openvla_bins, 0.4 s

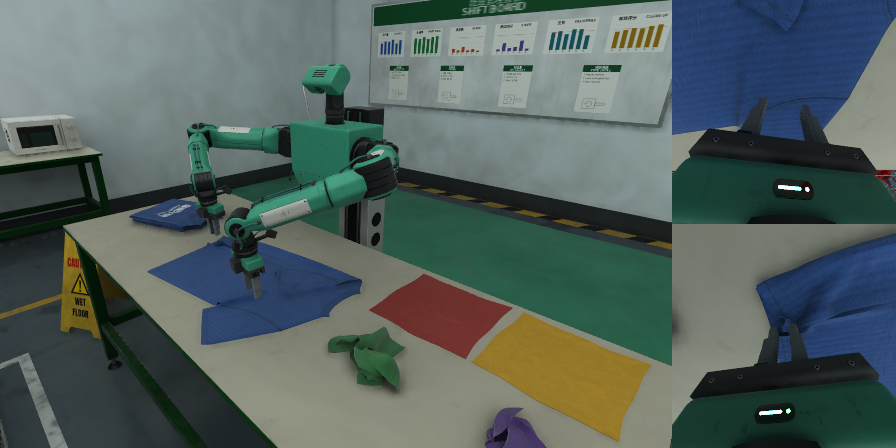R -478 30 1519, 5 89 44, 84 20 -50, 17. L -237 187 1101, 7 90 43, 59 31 -75, 50. Base. Camera 1459, 0 -93 -37

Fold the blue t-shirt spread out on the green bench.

141 123 141 114 88 121 27 125 132 100 120 164 158 100 128 128 128
